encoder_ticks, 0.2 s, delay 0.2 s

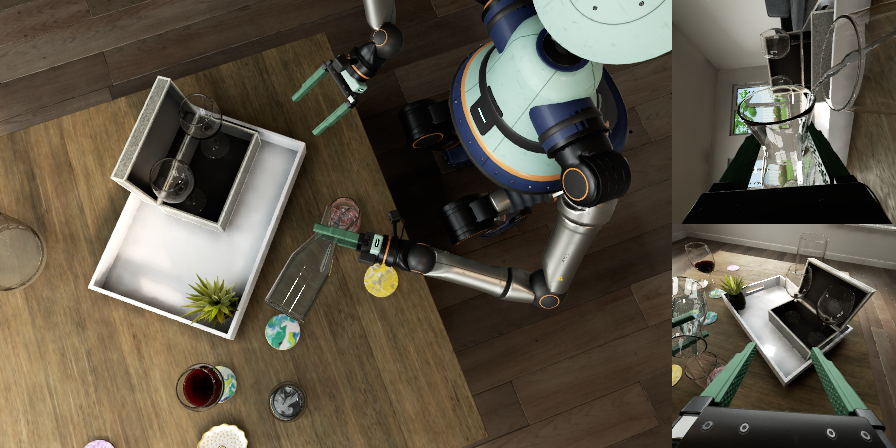R joints 109 48 -109 132 -140 68 90, 495 -131 262, 79 14 -59, 17 -99 -1, 80. L joints 15 35 -33 104 -140 6 -93, 555 104 173, 81 -58 0, 1 1 -100, 57. Torso joints 25. Camera 629 380 1422, -9 -22 -97, -94 34 1
3283,2593,811,3552,460,2822,3067,80,2217,2444,1674,3235,451,2121,992,57,25

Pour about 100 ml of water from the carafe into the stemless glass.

3283,2594,811,3553,459,2823,3068,80,2216,2445,1673,3237,443,2117,983,47,25
